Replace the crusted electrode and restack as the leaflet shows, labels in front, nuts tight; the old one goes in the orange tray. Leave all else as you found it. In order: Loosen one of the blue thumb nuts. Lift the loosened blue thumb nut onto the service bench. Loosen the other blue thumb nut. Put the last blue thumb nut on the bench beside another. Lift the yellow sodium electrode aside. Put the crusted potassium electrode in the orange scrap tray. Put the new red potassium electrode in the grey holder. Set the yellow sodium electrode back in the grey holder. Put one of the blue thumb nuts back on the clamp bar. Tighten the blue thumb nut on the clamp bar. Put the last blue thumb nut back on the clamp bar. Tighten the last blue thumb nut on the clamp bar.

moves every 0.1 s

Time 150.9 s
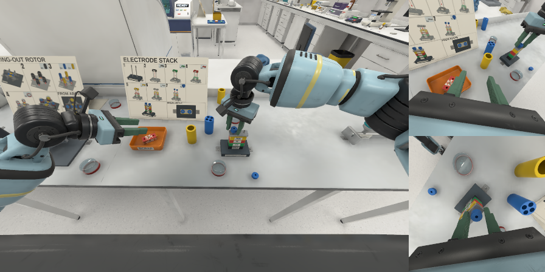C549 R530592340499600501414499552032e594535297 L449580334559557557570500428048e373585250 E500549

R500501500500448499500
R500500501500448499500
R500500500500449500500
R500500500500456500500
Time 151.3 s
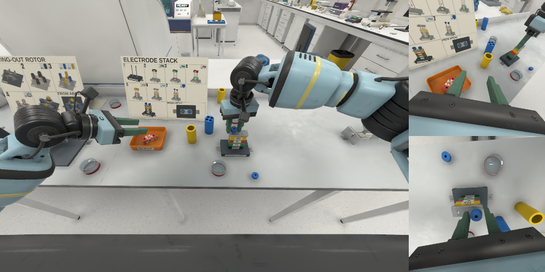C549 R530592340499600501403500477032e594537297 L449580334559557557570500428048e373585250 E500549

R500500500500466499500e501498499
R500500500500481499500
R500500500500493500500
hold
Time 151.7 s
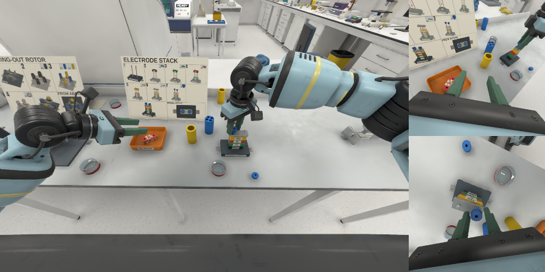C549 R530593340500600501416500446032e594536297 L449580334559557557570500428048e373585250 E500549

R500500500500500500468
hold
hold
hold
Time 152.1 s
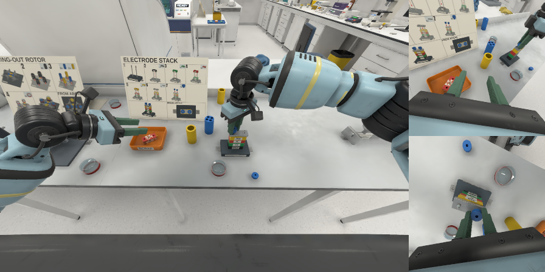C549 R530593340500600501416500446022e594536297 L449581334559557557570500428048e373585250 E500549

R500500500500504500500
R500500500500523500500
R500500500500544501500
R500500499500553501500
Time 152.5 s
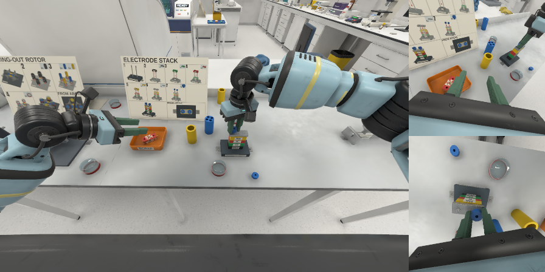C549 R530593340500600501403500478022e594536297 L449581334559557557570500428048e373585250 E500549

R499500499500554501500e500496500
R499500499500555501500
R499500499500555501500
R499500500500555502500
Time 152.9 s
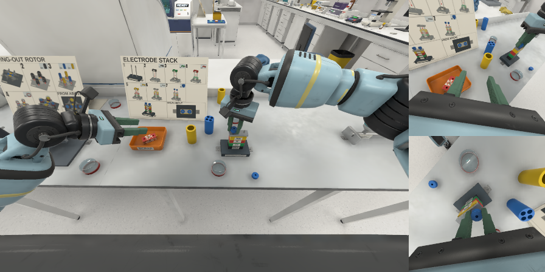C549 R530592340501600501417500556022e594535297 L449580334559557557570500428048e373585250 E500549

R499500500501555502500
R499499500501554501500e501496499
R499499500501554501500
R499499500501555501500
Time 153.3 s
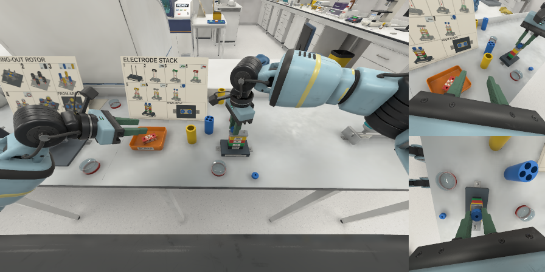C549 R530593340500600500485500599022e594534297 L449580334559557557570500428048e373585250 E500549

R499499500501555501500
R499499500501555501500e501495499
R499499501502555501500
R499499501502555501500
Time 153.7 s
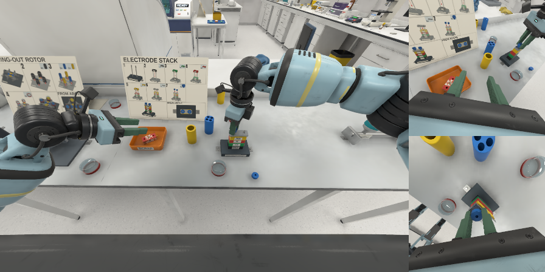C549 R530593340500600500563500578022e594533297 L449580334559557557570500428048e373585250 E500549

R499499501502555501500
R499499501501555501500e501495499
R499499501501554501500
R500499501501555501500
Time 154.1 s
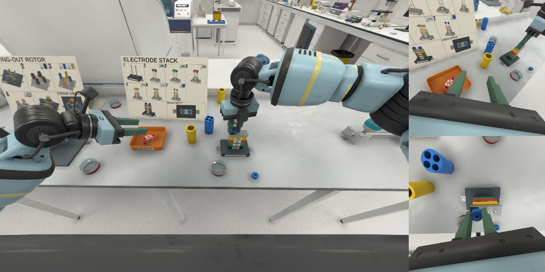C549 R530593340500600500600500506022e594531297 L449580334559557557570500428048e373585250 E500549

R500499501501555501500
R500499501501555501500
R500499501501555501500e498493500
R500499501501555501500
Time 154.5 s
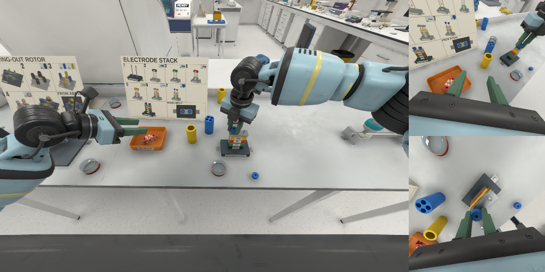C549 R530593340500600500572500431022e593530297 L449580334559557557570500428048e373585250 E500549

R500499501501555501500
R501499501501555501500
R501499501501552501500
R501499501501539500500
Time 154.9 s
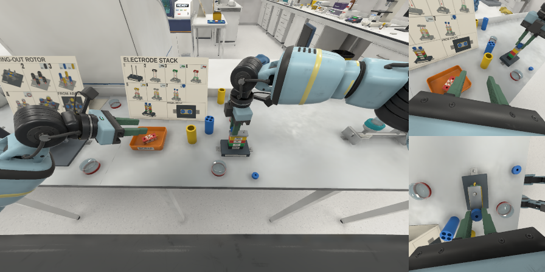C549 R530593340500600500500500400022e593529297 L449580334559557557570500428048e373585250 E500549

R501499501501523500500
R501499500501511500500
hold
hold
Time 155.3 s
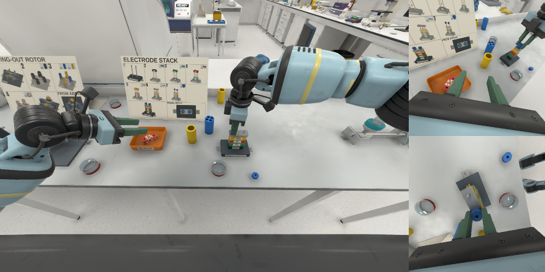C549 R530593340500600500478500402022e593528297 L449580334559557557570500428048e373585250 E500549

R501499500501500500510
hold
hold
R500500500
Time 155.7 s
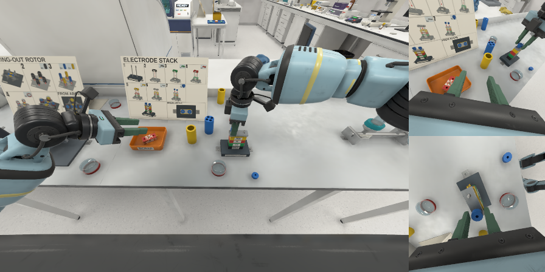C549 R530592340500600501478501403032e593528297 L449580334559557557570500428048e373585250 E500549

R500501500500498500500
R499501500500493500500
R499501500500485500500e499498500
R500500500500469500500
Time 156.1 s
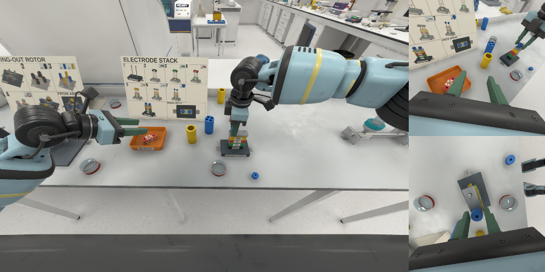C549 R530593340500600501489501401032e593528297 L449580334559557557570500428048e373585250 E500549

R500500500500455500500
R500501500500449499500
R500500500500448499500
R500500500500447499500
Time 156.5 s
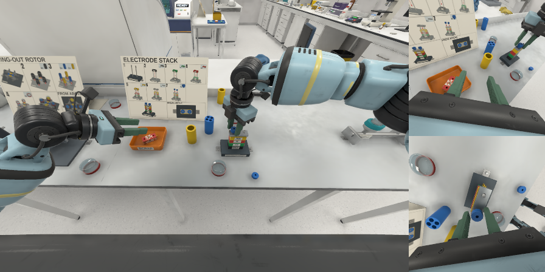C549 R530593340500600501558501418032e593530297 L449580334559557557570500428048e373585250 E500549

R500500500500448500500
R500500500500448500500e501502500
R500500500500448499500
R500500500500448499500
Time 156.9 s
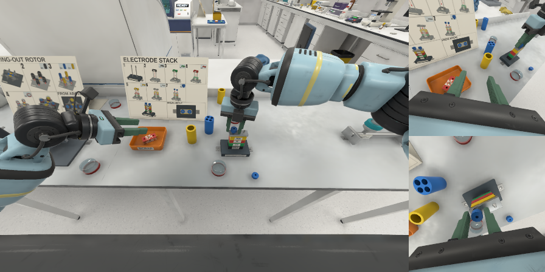C549 R530593340500600501599500484032e594531297 L449580334559557557570500428048e373585250 E500549

R500500500500448500500
R500500500500448500500
R500500500500447499500
R500500500500448499500e500501500
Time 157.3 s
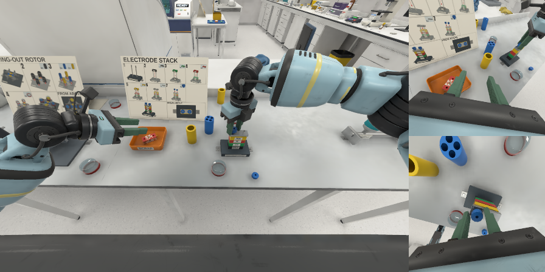C549 R530593340500600501581500559032e594533297 L449580334559557557570500428048e373585250 E500549

R499500500500448500500
R499500500500447500500
R500500500500447499500
R501500500500448499500e500500500
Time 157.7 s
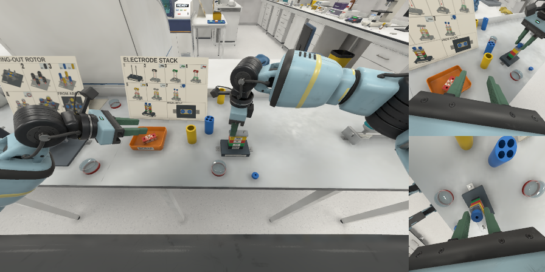C549 R530593340500600501515499599032e594534297 L449580334559557557570500428048e373585250 E500549

R500500500500448500500
R500500500500448500500
R500500500500448499500
R500500500500448499500
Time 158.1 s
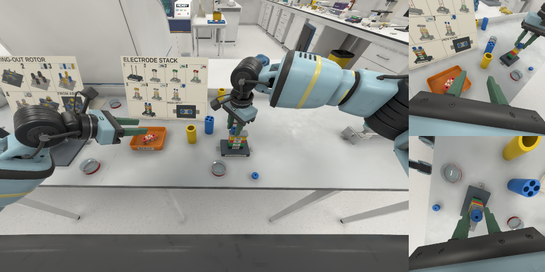C549 R530593340500600501441499580032e594535297 L449580334559557557570500428048e373585250 E500549

R500500500500449499500
R500500500500456500500e500499500
R500500500500465500500
R500500500500481500500
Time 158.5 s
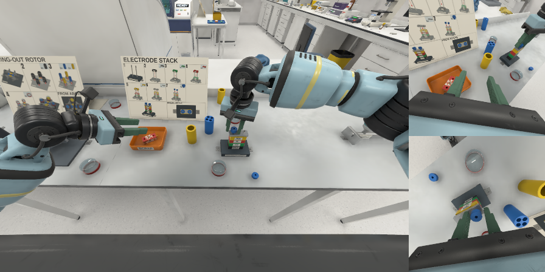C549 R530593340499600501404499527032e594536297 L449580334559557557570500428048e373585250 E500549

R500500500
hold
R500500500500500500468
R500500500
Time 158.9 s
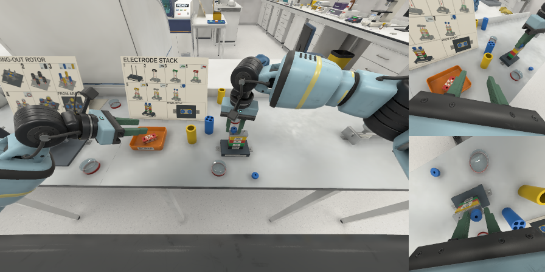C549 R530593340499600501402499522030e594536297 L449580334559557557570500428048e373585250 E500549

hold
R499500501500500500500
R499500501500504500500
R499500501500522500500
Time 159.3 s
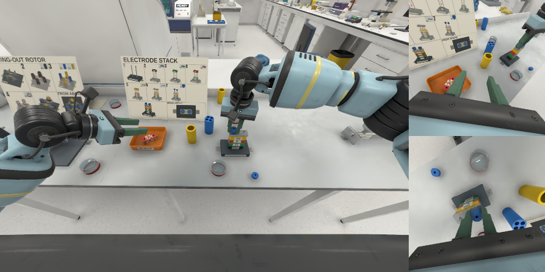C549 R530593340500600501403499524022e594536297 L449580334559557557570500428048e373585250 E500549

R499500500500542500500
R499500500500551501500
R499500501500553501500e501496499
R499500501500553501500
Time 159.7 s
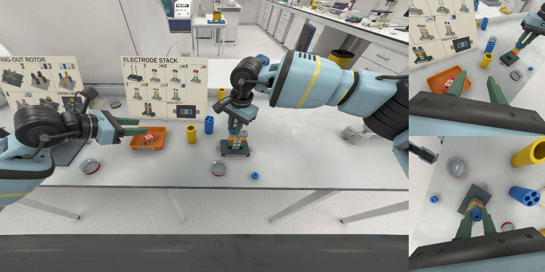C549 R530593340500600501441500581022e594535297 L449580334559557557570500428048e373585250 E500549

R499500501501553501500
R499500501501552501500
R499500501501553501500
R499500501501553501500e501496499
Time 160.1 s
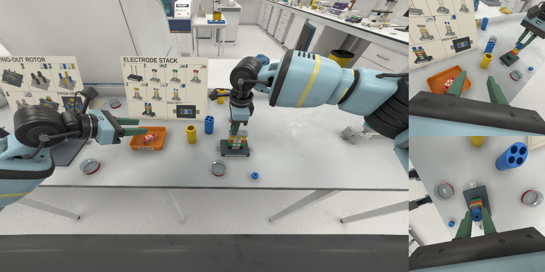C549 R530593340500600500516500599022e594534297 L449580334559557557570500428048e373585250 E500549

R499500501501553501500
R499500501502553501500
R499500501502553501500
R499500501501552501500
